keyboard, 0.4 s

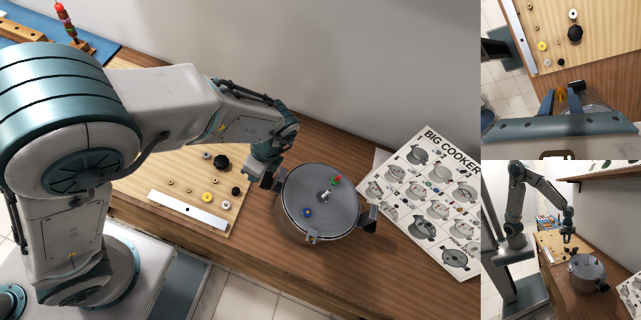R 109 621 285, -1 100 0, 52 1 85, 25. Base. Camera 1626, 10 88 46, 99 -11 0

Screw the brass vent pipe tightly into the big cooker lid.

> d80 r8 s42 q15 x25
